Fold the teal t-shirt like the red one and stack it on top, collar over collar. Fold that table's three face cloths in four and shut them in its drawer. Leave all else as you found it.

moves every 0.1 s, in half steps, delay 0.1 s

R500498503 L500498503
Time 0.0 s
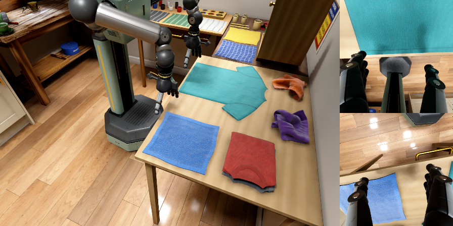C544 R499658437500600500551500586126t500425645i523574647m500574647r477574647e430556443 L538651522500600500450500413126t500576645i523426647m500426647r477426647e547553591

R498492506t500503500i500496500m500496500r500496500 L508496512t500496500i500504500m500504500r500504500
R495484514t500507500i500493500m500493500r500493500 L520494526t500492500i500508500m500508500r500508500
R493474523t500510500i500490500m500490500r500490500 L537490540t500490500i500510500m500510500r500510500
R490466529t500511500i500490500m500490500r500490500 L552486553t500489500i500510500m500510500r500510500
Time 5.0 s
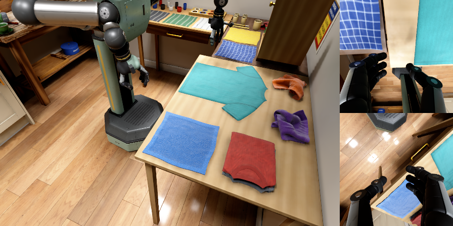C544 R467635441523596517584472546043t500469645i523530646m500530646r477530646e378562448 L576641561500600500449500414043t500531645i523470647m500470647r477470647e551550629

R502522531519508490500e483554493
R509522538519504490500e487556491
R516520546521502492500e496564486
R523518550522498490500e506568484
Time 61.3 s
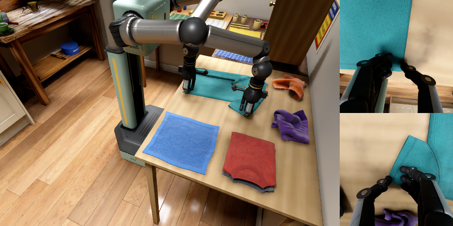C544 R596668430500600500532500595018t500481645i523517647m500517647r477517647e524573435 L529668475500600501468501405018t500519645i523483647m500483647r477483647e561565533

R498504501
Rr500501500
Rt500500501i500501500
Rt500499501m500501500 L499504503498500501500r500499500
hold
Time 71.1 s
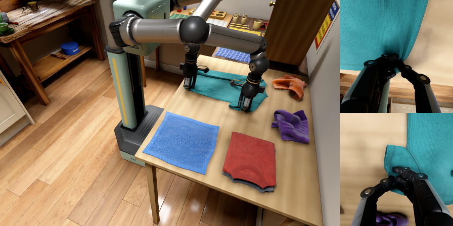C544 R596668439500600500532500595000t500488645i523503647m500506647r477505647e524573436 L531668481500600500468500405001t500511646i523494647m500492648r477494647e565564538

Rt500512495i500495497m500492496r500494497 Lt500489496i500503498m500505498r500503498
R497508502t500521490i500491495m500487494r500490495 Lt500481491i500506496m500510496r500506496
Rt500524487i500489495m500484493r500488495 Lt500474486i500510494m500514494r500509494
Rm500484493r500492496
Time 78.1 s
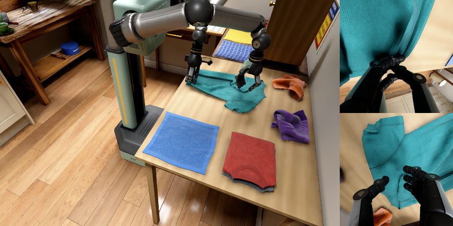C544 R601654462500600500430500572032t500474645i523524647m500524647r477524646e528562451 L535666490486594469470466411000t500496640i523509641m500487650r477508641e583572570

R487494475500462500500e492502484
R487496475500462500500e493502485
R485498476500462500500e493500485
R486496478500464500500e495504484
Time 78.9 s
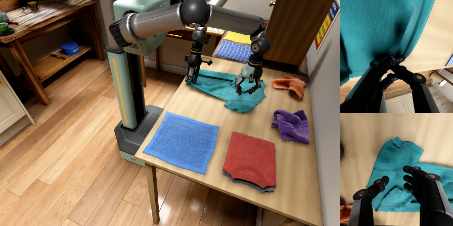C544 R597653451499600500402500522032t500474645i523524647m500524647r477524646e524560444 L535666490486594469470466411000t500496640i523509641m500487650r477508641e583572570

R487500480500464500500e495502489
R489500483500462500500e496506490
R489502483500462500500e497512488
R489504483500464500500e496506490
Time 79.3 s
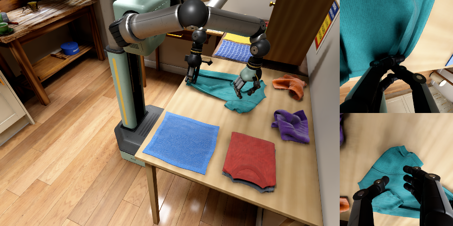C544 R595654447499600500400499494032t500474645i523524647m500524647r477524646e522560440 L535666490486594469470466411000t500496640i523509641m500487650r477508641e583572570

R490502485500464500500e496502493
R490502485500462500500e497506492
R492504486500462500500e497506492
R493504488500464500500e500506496
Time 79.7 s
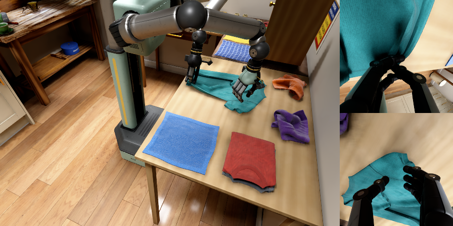C544 R593655443499600500406499466032t500474645i523524647m500524647r477524646e521561437 L535666490486594469470466411000t500496640i523509641m500487650r477508641e583572570

R494504490500464500500e499510494
R493504488500462500500e499510494
R493504488500462500500
R494504490500462500500e500506496
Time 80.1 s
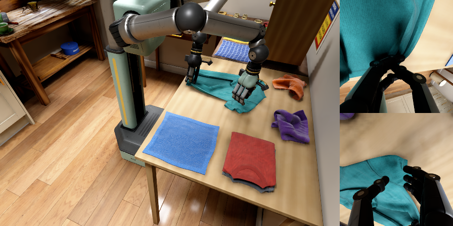C544 R592656440499600500419499441032t500474645i523524647m500524647r477524646e520562435 L535666490486594469470466411000t500496640i523509641m500487650r477508641e583572570

R493504493500464500500e500512493
R493506493500464500500
R495506492502462499500
R496506493502462499500e500512493
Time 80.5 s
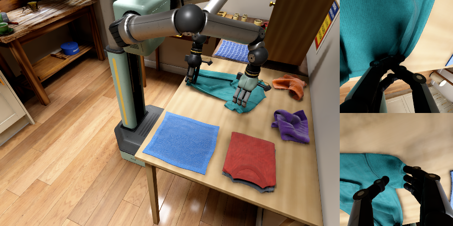C544 R591658439499600500436499423032t500474645i523524647m500524647r477524646e519563434 L535666490486594469470466411000t500496640i523509641m500487650r477508641e583572570

R494508494500464500500e504516495
R495508496500466500500
R496506498499472498500
R497502499499480498500
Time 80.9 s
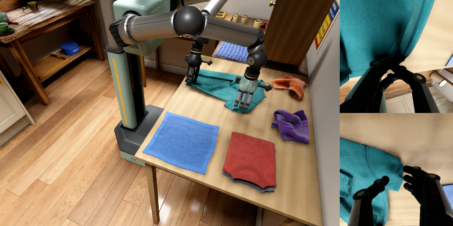C544 R591660437500600500462500407032t500474645i523524647m500524647r477524646e519564432 L535666490486594469470466411000t500496640i523509641m500487650r477508641e583572570

Re506510501
hold
R497500502
R497498502500500500500
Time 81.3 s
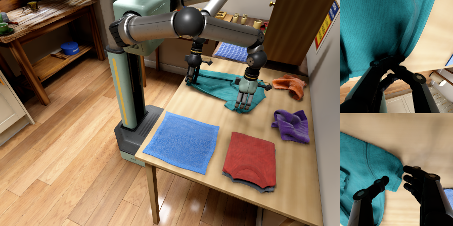C544 R590660437500600500468500405032t500474645i523524647m500524647r477524646e518564432 L535666490486594469470466411000t500496640i523509641m500487650r477508641e583572570

R499500503
R501506506
R503516508
R503524508
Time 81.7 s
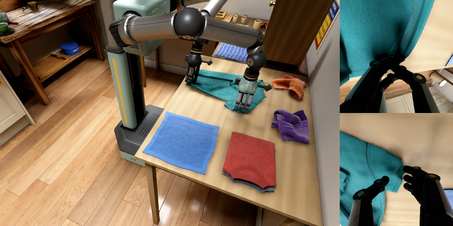C544 R591661437500600500468500405032t500474645i523524647m500524647r477524646e519565432 L535666490486594469470466411000t500496640i523509641m500487650r477508641e583572570

R500530504
R498526504
R498516501e509522499
R498506501
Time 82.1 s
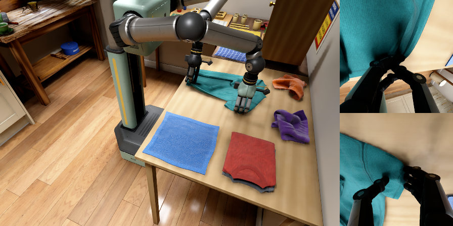C544 R591667438500600500468500405032t500474645i523524647m500524647r477524646e520568432 L535666490486594469470466411000t500496640i523509641m500487650r477508641e583572570

hold
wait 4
R499498503
hold
hold
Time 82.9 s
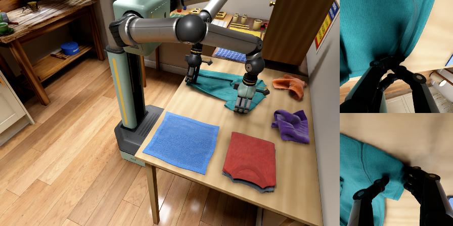C544 R591668438500600500468500405032t500474645i523524647m500524647r477524646e520570432 L535666490486594469470466411000t500496640i523509641m500487650r477508641e583572570

hold
R499500503
R499504503
R497506502
R497506502
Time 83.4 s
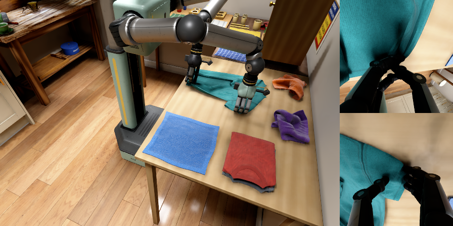C544 R591668438500600500468500405032t500474645i523524647m500524646r477524646e521570432 L535666490486594469470466411000t500496640i523509641m500487650r477508641e583572570

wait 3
Rt500501500i500498500m500499500r500498500
R498506504t500504500i500495500m500496500r500495500
R500506507
R500506507t500504500i500495500m500496500r500495500
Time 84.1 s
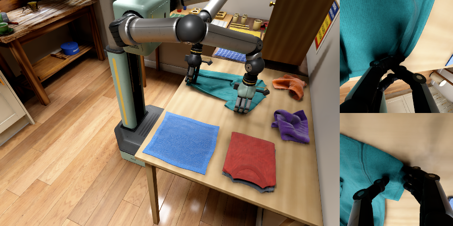C544 R591668438500600500468500405031t500475645i523522647m500523646r477522646e521570432 L535666490486594469470466411000t500496640i523509641m500487650r477508641e583572570

R500506507t500504500i500495500m500496500r500495500
R500506507t500504500i500495500r500495500
R498506508t500504501i500495500m500497501r500495500
R498506508t500503501i500495500m500497501r500495500
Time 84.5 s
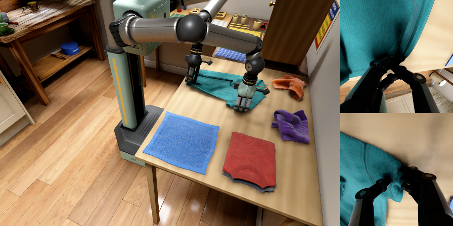C544 R592668440500600500468500405021t500480644i523517647m500519646r477516646e521570433 L535666490486594469470466411000t500496640i523509641m500487650r477508641e583572570

R500506507t500503501i500495500m500497501r500495500
R500506507t500504500i500495500m500496500r500495500
R498506508t500504500i500495500m500496500r500495500
R498506508t500504500i500495500m500496500r500495500
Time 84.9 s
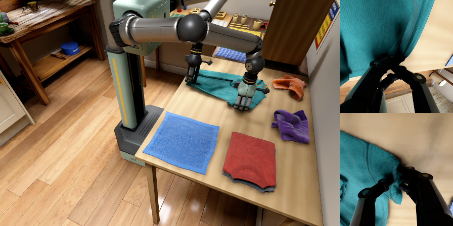C544 R592668441500600500468500405013t500485645i523511647m500515646r477511647e522570433 L535666490486594469470466411000t500496640i523509641m500487650r477508641e583572570

R500506507t500504501i500495500m500496501r500495500
R499506506t500503501i500495500m500496501r500495500
Rt500503501i500495500m500496501r500495500
Rt500504500i500494500m500495500r500494500
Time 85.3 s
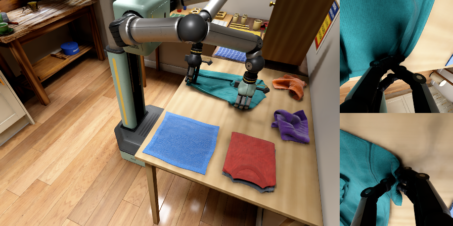C544 R593668442500600500468500405004t500489645i523506647m500511646r477506647e522570434 L535666490486594469470466411000t500496640i523509641m500487650r477508641e583572570

Rt500505500m500495500
Rt500501499i500499499m500499499r500499499
Rt500511495i500495497m500493497r500494497
Rt500519490i500490495m500488495r500490495
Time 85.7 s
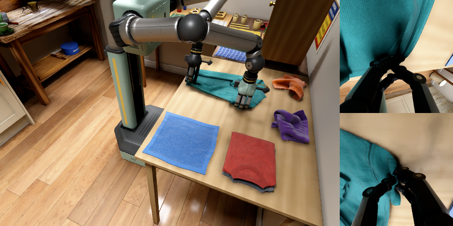C544 R593668442500600500468500405002t500491646i523502647m500510647r477502647e522570434 L535666490486594469470466411000t500496640i523509641m500487650r477508641e583572570

Rt500524487i500488494m500485494r500487494
hold
hold
Ri500498499r500497498
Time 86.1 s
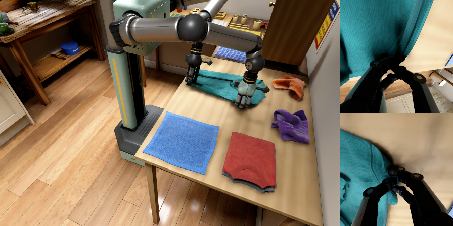C544 R593668442500600500468500405000t500493644i523492642m500511647r477493643e522570434 L535666490486594469470466411000t500496640i523509641m500487650r477508641e583572570

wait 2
R496504500
R497494502
R498482504
R502468511498500501500t500520488
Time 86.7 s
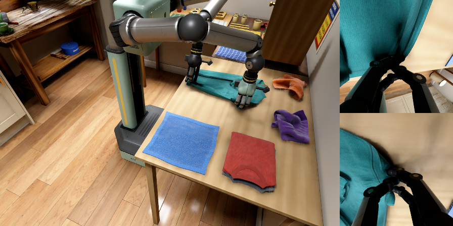C544 R593667443500600500468500405000t500495644i523491641m500513647r477491642e522570434 L535666490486594469470466411000t500496640i523509641m500487650r477508641e583572570

R504456518
R507454526498500501500m500481493
R507458531
R511464536498500501500
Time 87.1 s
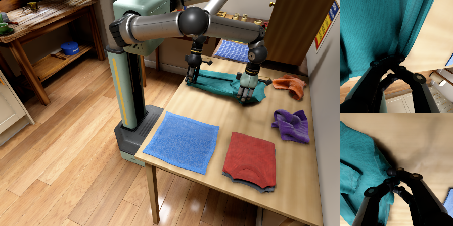C544 R594659447499600499468498405000t500497643i523490641m500514648r477491642e523566437 L535666490486594469470466411000t500496640i523509641m500487650r477508641e583572570

R512468538497500502500
R514474541497500502500
R513480544t500516490
R512488546497500502500
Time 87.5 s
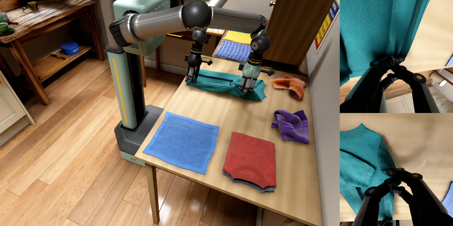C544 R597653455498600497468496405000t500498642i523490641m500515649r477491642e526563445 L535666490486594469470466411000t500496640i523509641m500487650r477508641e583572570

R512496546
R512506546496500500500
R513514544
R513522539498500501500
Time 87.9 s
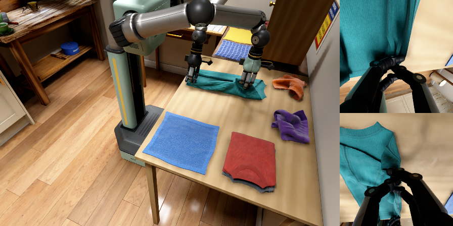C544 R601653465497600494468493405000t500498642i523490641m500515649r477491642e530563454 L535666490486594469470466411000t500496640i523509641m500487650r477508641e583572570

R511528536498500501500
R507536531497500499500
R505538523497500499500
R501532513
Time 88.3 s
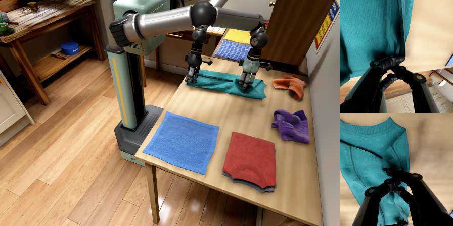C544 R603660472496600492468492406000t500498642i523490641m500515649r477491642e534568462 L535666490486594469470466411000t500496640i523509641m500487650r477508641e583572570

R500524507
R498512504
hold
hold
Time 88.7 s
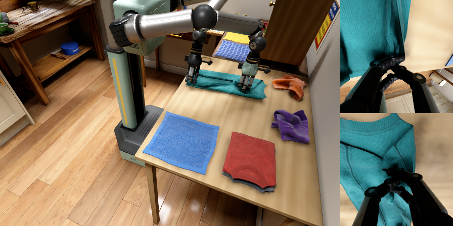C544 R604664474496600492468491406000t500498642i523490641m500515649r477491642e535572463 L535666490486594469470466411000t500496640i523509641m500487650r477508641e583572570

hold
hold
hold
R496500498
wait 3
R498498501502500499500t500513492i500502501m500482493r500501500 L498498501503500498500t500491494i500498500m500518492r500498501
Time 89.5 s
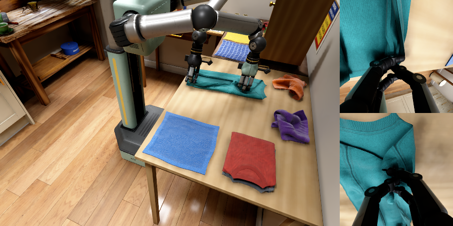C544 R604664474496600492468491406000t500498642i523490641m500515649r477491642e535572463 L535666490486594469470466411000t500496640i523509641m500487650r477508641e583572570

R497500502503500498500t500500498i500514504m500491495r500512503 L499498503508500495500t500505500i500487504m500507496r500487504
R497502502508500497500t500485502i500526506m500502498r500525505 L497498502516500492500t500516503i500475505m500493499r500477505
R497502502510500496500t500479503i500523504m500506498r500522504 L497498502521500492500t500522504i500478504m500491497r500474504
R498500504510500496500t500478503i500516502m500508499r500518502 L497498502522500491500t500520504i500484502m500492498r500481503
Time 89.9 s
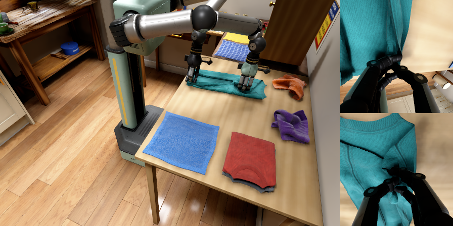C544 R604665474497600495468494405001t500496642i523501644m500514648r477501644e535572461 L535666491489596475469473409000t500500641i523498644m500488649r477498644e581569565

R498500504511500495500t500487502i500511501m500506500r500512501 L498498504521500489500t500516502i500489501m500495498
R499498506511500495500t500495501m500502500 L499498506520500490500t500509501m500497500
R499498506508500495500t500499500 L498500504521500492500r500498500
R500498507508500495500 L499500503522500491500m500499500
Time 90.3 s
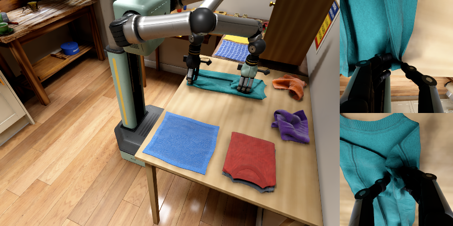C544 R604665475500600503468503405027t500477645i523519647m500521647r477519646e533572455 L535666492496599491468490406023t500521645i523481646m500480646r477480647e575564555

R499498506510502496500 L499500503521500489500
R499498506508502497500 L498500504520500490500
R500500507507500496500 L498500504521500492500
R500500507507500496500 L499500503516500492500e467490462
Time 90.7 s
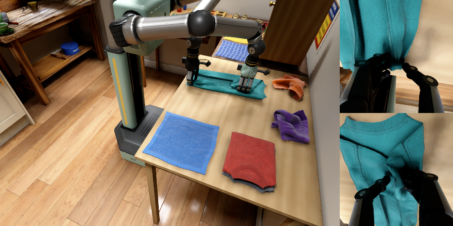C544 R604665476503600508468509406026t500477645i523520647m500521647r477521647e532572450 L535666493502600505468505405026t500522645i523479646m500479647r477479647e568562544

L499500503511500495500
L498500504505500497500
hold
hold
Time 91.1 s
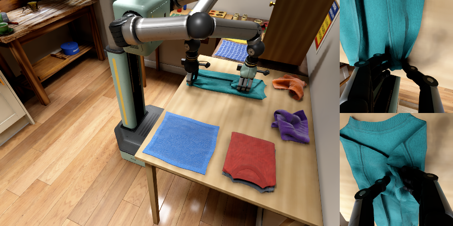C544 R604665477505599512468513406026t500477645i523520647m500521647r477521647e531573448 L535666493507598516469517407026t500522645i523479646m500479646r477479647e563560538

hold
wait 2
R499498503
hold
hold
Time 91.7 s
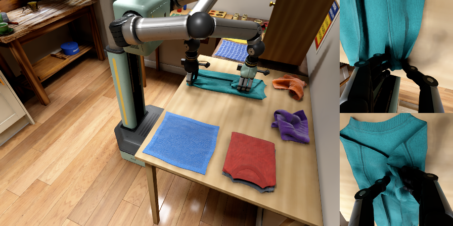C544 R605665477505599512468513406026t500477645i523520647m500521647r477521647e531573448 L535666493507599516469517407026t500522645i523479646m500479646r477479647e563560538

hold
R499498510502500499500 L501498506
R501498516 L503498512
R504498521 L504500518
R506498525 L507500522
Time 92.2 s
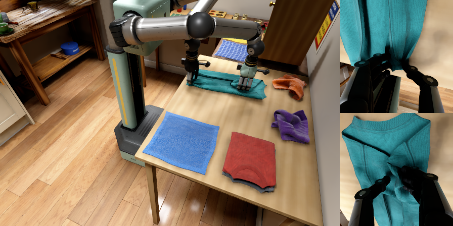C544 R605665479505599513468514406026t500477645i523520647m500521647r477521647e531573448 L536666495507599516469517407026t500523645i523479646m500479646r477479647e564560539

R507498526502500499500 L507498526
R507498526 L507498526
R505498527502500499500 L506500525e508492516
R505498527 L508500524e503484517
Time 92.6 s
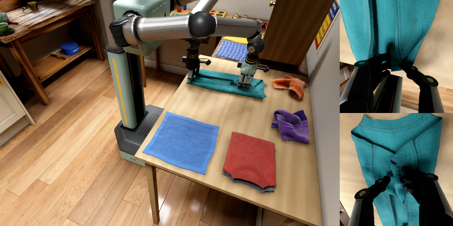C544 R607665484506599514468515406026t500477645i523520647m500521647r477521647e533574452 L537666499507599516469517407026t500523645i523479646m500479646r477479647e566560543

R507498526502500499500 L508498524e501482516
R507498526 L506498525e501484516
R507498526502500499500 L506498525
R504498526 L506500525
